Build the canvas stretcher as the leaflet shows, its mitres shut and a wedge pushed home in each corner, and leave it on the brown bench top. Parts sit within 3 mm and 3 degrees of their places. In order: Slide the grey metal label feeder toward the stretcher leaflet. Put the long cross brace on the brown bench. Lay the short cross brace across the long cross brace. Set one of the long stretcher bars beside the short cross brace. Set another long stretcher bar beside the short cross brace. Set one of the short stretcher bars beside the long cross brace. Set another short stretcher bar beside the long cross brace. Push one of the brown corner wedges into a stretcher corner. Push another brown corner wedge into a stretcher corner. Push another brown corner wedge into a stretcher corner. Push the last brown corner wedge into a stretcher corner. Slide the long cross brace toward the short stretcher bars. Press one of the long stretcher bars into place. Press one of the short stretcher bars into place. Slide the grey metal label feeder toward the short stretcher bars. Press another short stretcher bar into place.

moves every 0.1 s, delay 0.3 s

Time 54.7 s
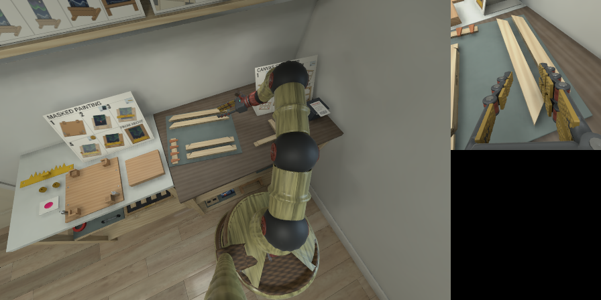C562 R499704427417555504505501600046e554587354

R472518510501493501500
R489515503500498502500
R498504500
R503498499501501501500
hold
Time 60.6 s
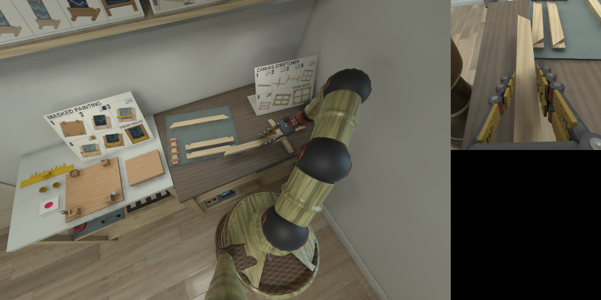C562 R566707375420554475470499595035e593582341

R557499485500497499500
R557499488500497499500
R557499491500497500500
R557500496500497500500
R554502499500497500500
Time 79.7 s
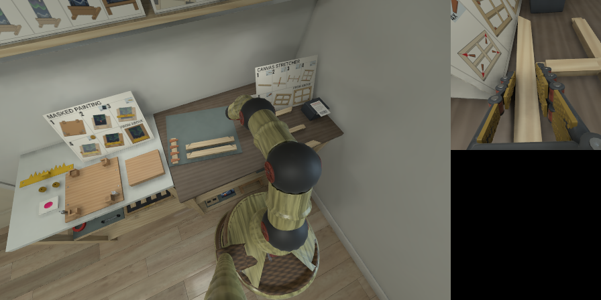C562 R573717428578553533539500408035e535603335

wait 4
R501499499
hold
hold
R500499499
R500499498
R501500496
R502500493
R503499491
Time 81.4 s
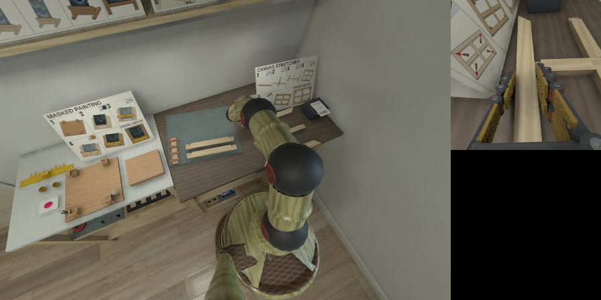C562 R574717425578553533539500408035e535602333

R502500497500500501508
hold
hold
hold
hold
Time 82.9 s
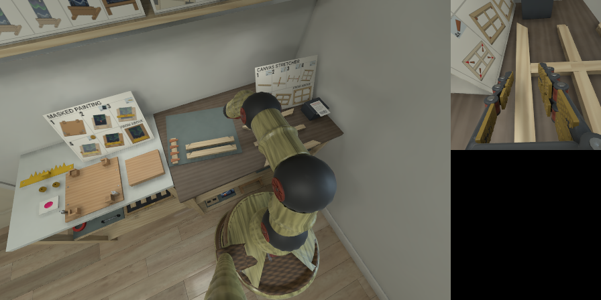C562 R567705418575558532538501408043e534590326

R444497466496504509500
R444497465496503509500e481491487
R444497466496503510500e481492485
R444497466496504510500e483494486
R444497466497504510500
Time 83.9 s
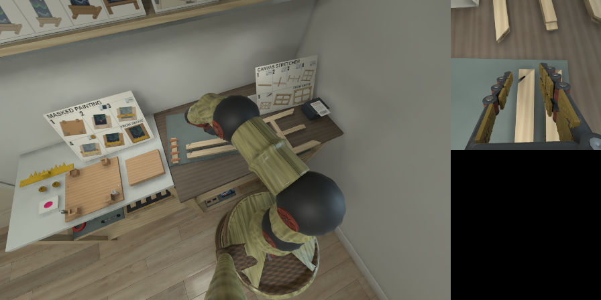C562 R511703384557580518528501404046e516576309

R445498466497503510500
R449501467497503510500
R462511476498503508500
R478521486
R492518495
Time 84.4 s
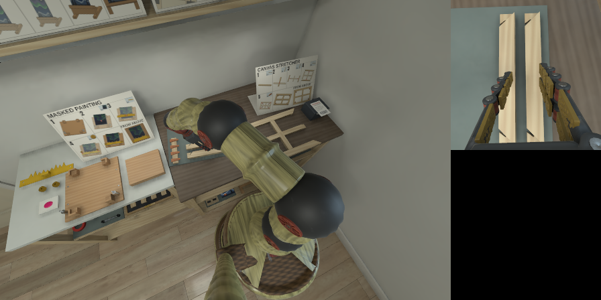C562 R483703367545589511523500403046e509573303

R498507498499500501500
hold
hold
hold
R500500499
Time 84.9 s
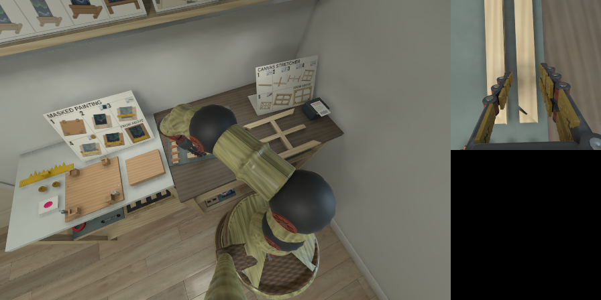C562 R475709362540591509521500402046e504576302

R499501499
R499505499
R500507499
R501510499
R501510499
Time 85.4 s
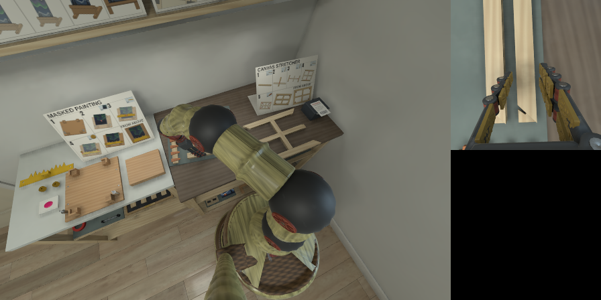C562 R474710362540591509521500402046e504576302

R501508499
R501504499
R501500499
Re501506498
R502498499501500501478
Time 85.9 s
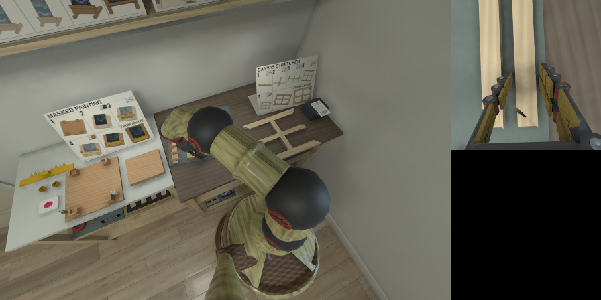C562 R474715362540591509521500402046e502579304

hold
hold
hold
hold
hold
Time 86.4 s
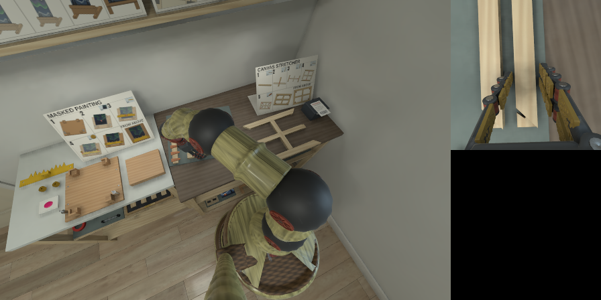C562 R474715362539591509521501402046e503580303

hold
hold
hold
hold
R504482500500499500500
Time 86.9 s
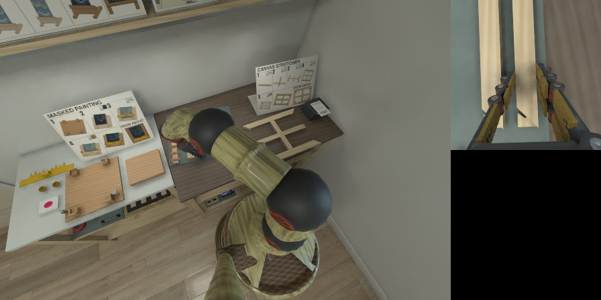C562 R474715362539591509521501402036e503579303

R510468501500498500500
R527469505500493500500
R546484507500488499500e527485493
R558495511500484499500e532488494
R559497512500483500500e532489493
R559498512500483499500e531489494
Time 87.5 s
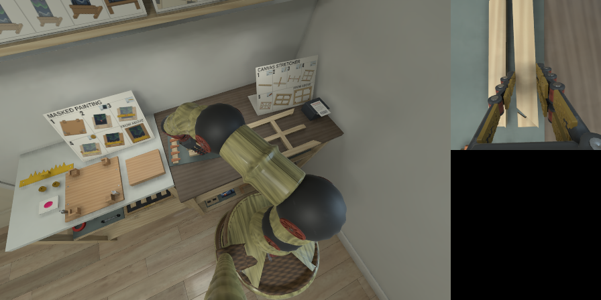C562 R481707363538592512528501404036e508573300

R559498512501484499500
R559498512501484499500
R560498511501484499500
R560498512500483499500
R560498512500483499500
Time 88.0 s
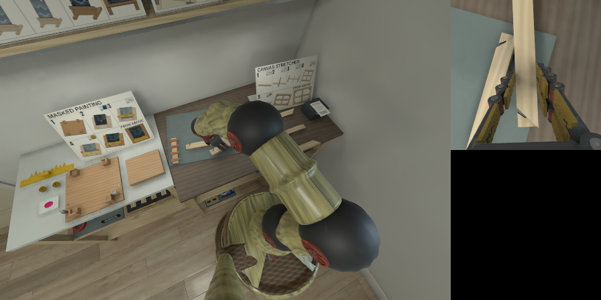C562 R509707370533592522554501416035e525566296

R560498512501484499500e528495497
R560498512501484499500e527497496
R559497512501484499500
R559497513501484499500
R560498513501484499500
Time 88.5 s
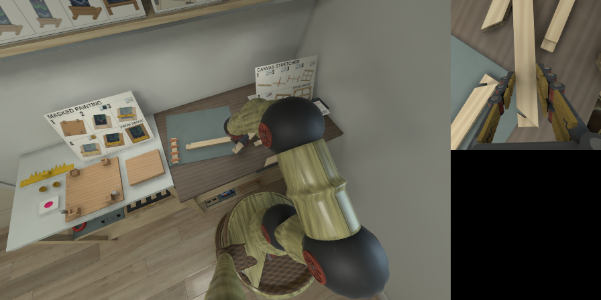C562 R539707376525592531576501435035e540561293

R560498513501484499500
R560498513501484499500
R559498513500485499500
R556497512500486499500
R551497512500487499500
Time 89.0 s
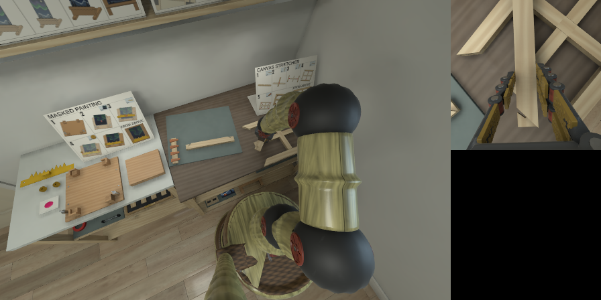C562 R568707383515592537591501459035e553557297

R549498511501487499500
R550498511501486500500
R553498511501486500500e544503520
R557497513500485500500
R560496513501484499500
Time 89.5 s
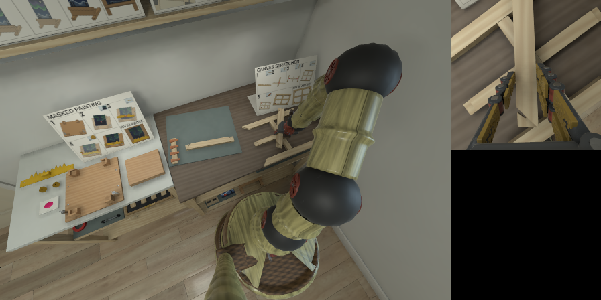C562 R594707388506592540599501484035e571551314

R559498512501484499500
R557498513501484499500
R557497513501484499500
R557497513501484499500
R556499512501484499500
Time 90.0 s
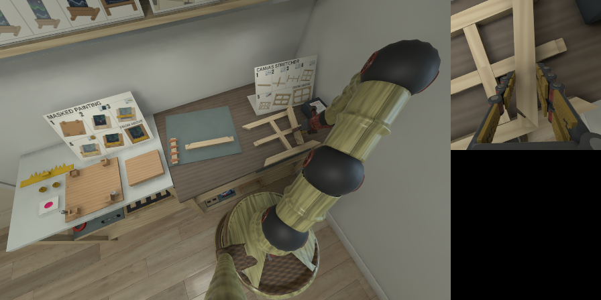C562 R622707395495591540599501510035e592553321

R549503511501486499500
R534513507501491499500
R517517504501496499500
R505511500
hold
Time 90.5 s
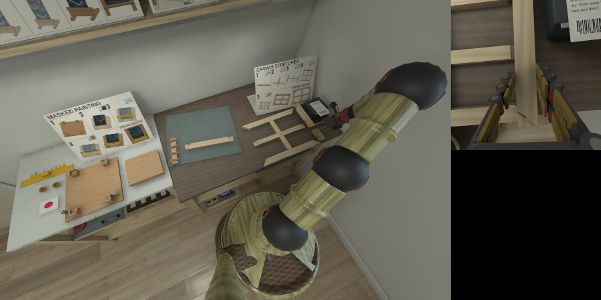C562 R648708401484592537593501537035e610565323

hold
hold
hold
R500499500
hold
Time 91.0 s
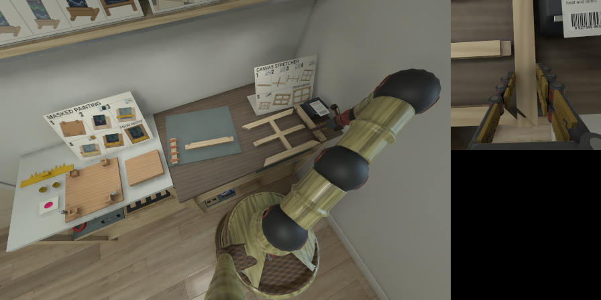C562 R651713402484592537592500538035e614570325

R502499500500499500500
R503499500
R505499500
R504500499
R503501499
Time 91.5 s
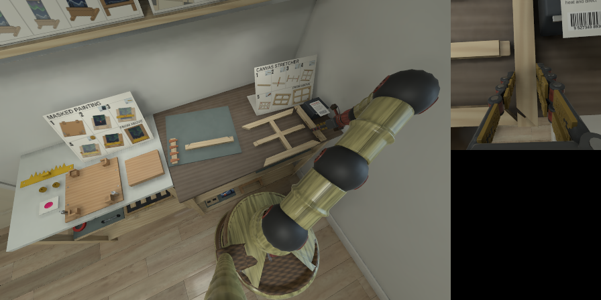C562 R652713402484592537592500539035e614571325

R501502499501500499500
R500502499
R499503499
R499503499500500500500
R499503499
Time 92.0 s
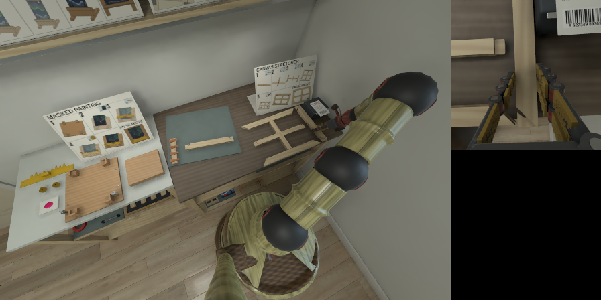C562 R654715402484592537592500539035e615573325

R500503499
R500503499
hold
R499500498
hold
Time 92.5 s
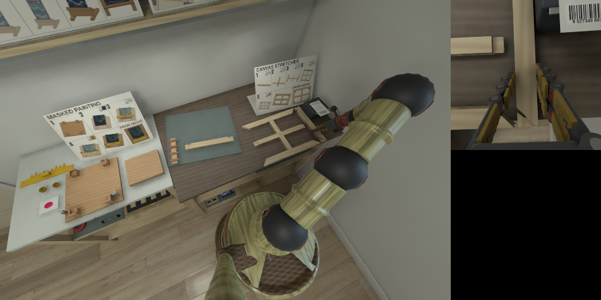C562 R654717402485592537592500539035e616575326

R499500498
R499500499
R499498499
hold
hold
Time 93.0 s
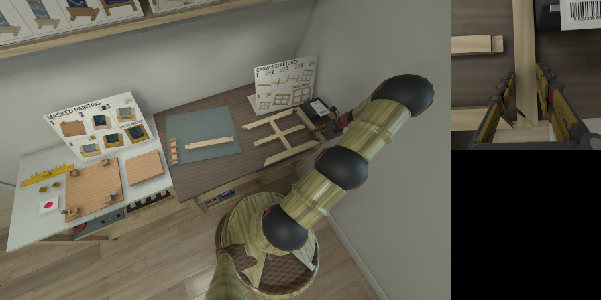C562 R654718402485592537592500539035e616575326

hold
hold
hold
hold
R499499499
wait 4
R497499497
R494499496
R489499495
R487499494
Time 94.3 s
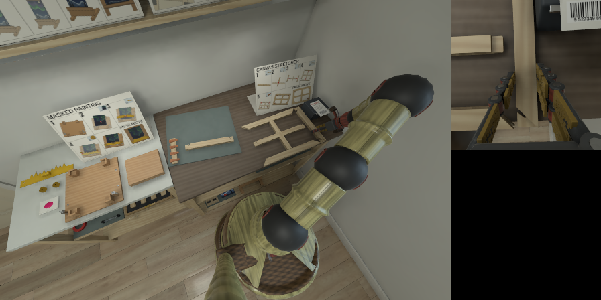C562 R654718403485592537592500539035e616575327

R486499493
R486499493
R486499493
R487499494
R491499495
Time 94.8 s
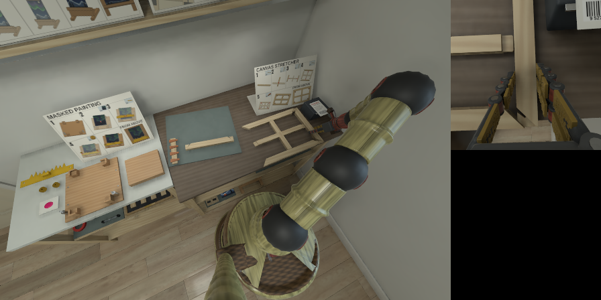C562 R649718400485592537592499539035e615573326

R494499497500500501510
R497499498500500501508
hold
hold
hold
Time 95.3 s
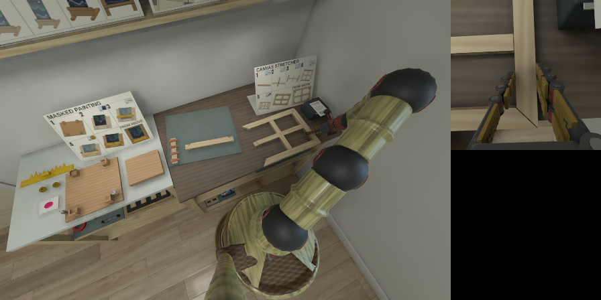C562 R645718399485591537592500539035e613571326

hold
hold
R500498499
hold
hold
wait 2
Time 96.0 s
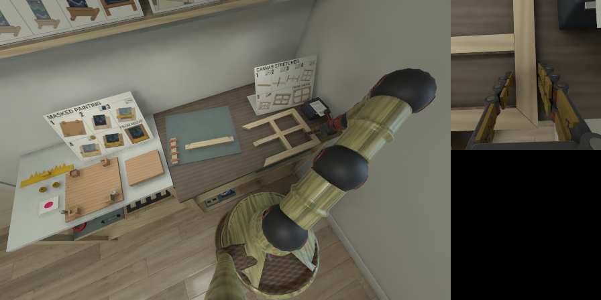C562 R645718399484591537592500539044e613571326

hold
R498498499
hold
R498498499
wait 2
R498478498
R496460498500498500500
R487458498501489500500
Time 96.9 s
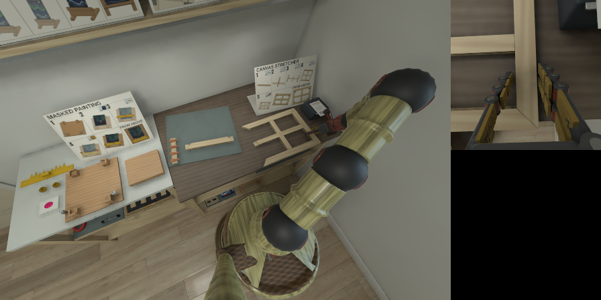C562 R644718399484591537592500539044e613571326

R474475495502479501503
R465490496503471503500
R461495496503468503500
R459498495503466504500
R458497495503465504500
